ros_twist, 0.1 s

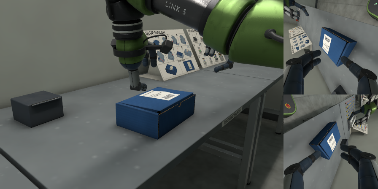R 455 -116 192, 14 82 -56, 10 55 83, 50, tips 0 -35 145, 12 33 146, -12 33 146. L 417 193 190, 44 -63 -64, -36 53 -77, 50, tips 0 34 145, 12 -33 147, -12 -33 147. Base. Camera -52 531 317, 78 -54 -30, -57 -82 1

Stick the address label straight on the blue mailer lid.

right_twist: {linear: {x: 0.046, y: 0.086, z: -0.024}, angular: {x: -0.21, y: 0.00, z: 0.17}}
right_gripper: {position: 0.050}
right_thumb: {thumb_x: 0.000, thumb_y: 0.000, thumb_z: 0.000}
right_index: {index_x: 0.000, index_y: 0.000, index_z: 0.000}
right_middle: {middle_x: 0.000, middle_y: 0.000, middle_z: 0.000}
left_twist: {linear: {x: 0.028, y: -0.070, z: -0.045}, angular: {x: 0.25, y: 0.14, z: -0.13}}
left_gripper: {position: 0.050}
left_thumb: {thumb_x: 0.000, thumb_y: 0.000, thumb_z: 0.000}
left_index: {index_x: 0.000, index_y: 0.000, index_z: 0.000}
left_middle: {middle_x: 0.000, middle_y: 0.000, middle_z: 0.000}
cmd_vel: {linear: {x: 0.000, y: 0.000}, angular: {z: 0.00}}
